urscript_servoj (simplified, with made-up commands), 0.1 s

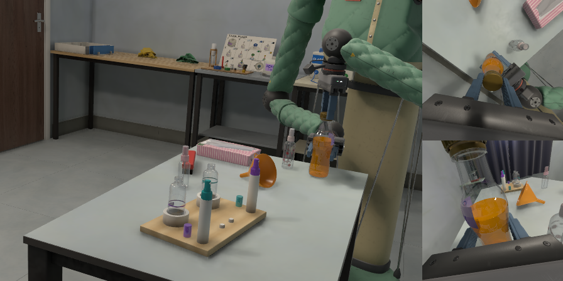R joints -13 23 -54 118 107 37 77, 443 75 72, 92 36 -14, 36 -93 0, 58. L joints 33 36 -64 137 50 -111 42, 428 69 197, -1 0 -100, -65 -76 1, 40. Torso joints 795. Base. Camera 1727 757 449, -73 -64 -25, -67 73 9
right: servoj([-0.2221, 0.3956, -0.9511, 2.0548, 1.8742, 0.6526, 1.3412])
right: rq_move(121)
left: servoj([0.5846, 0.6323, -1.1188, 2.3918, 0.8722, -1.9360, 0.7380])
left: rq_move(163)
set_torso([0.795])
set_base([0.000, 0.000, 0.0000])

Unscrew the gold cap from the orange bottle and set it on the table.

right: servoj([-0.2227, 0.3957, -0.9513, 2.0554, 1.8773, 0.6542, 1.3378])
right: rq_move(130)
left: servoj([0.4931, 0.5917, -1.0287, 2.3937, 0.8017, -2.0052, 1.1522])
left: rq_move(177)
set_base([0.000, 0.000, 0.0001])
